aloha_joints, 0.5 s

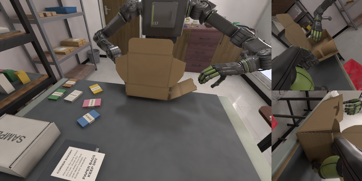R joints 28 49 -48 107 59 -31 -70, 512 -147 41, 76 4 -65, -4 100 1, 4, tips 19 49 121, 21 67 125, 3 67 125, -13 68 121, -28 67 109. L joints 50 51 -47 70 123 -81 -85, 490 255 104, 2 -38 -92, 0 92 -38, 56, tips 15 -11 124, 21 -82 125, 4 -82 125, -12 -83 122, -27 -85 109. Torso joints 380. Base. Camera 1048 18 437, -78 -17 -61, -21 98 -1
[0.871, 0.888, -0.822, 1.215, 2.153, -1.419, -1.492, 0.58, 0.015, -0.011, 0.124, 0.021, -0.082, 0.125, 0.004, -0.082, 0.125, -0.012, -0.083, 0.122, -0.027, -0.085, 0.109, 0.496, 0.856, -0.844, 1.868, 1.032, -0.539, -1.214, 0.04, 0.019, 0.049, 0.121, 0.021, 0.067, 0.125, 0.003, 0.067, 0.125, -0.013, 0.068, 0.121, -0.028, 0.067, 0.109, 0.380, 0.000, 0.000, 0.000]

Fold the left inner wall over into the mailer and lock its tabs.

[0.897, 0.856, -0.826, 1.161, 2.140, -1.439, -1.501, 0.58, 0.015, -0.011, 0.124, 0.020, -0.082, 0.125, 0.004, -0.083, 0.125, -0.012, -0.083, 0.122, -0.027, -0.085, 0.109, 0.591, 0.813, -0.882, 1.768, 1.158, -0.638, -1.240, 0.00, 0.020, 0.071, 0.109, 0.020, 0.053, 0.120, 0.004, 0.060, 0.122, -0.012, 0.064, 0.121, -0.027, 0.066, 0.109, 0.379, 0.000, 0.000, 0.000]
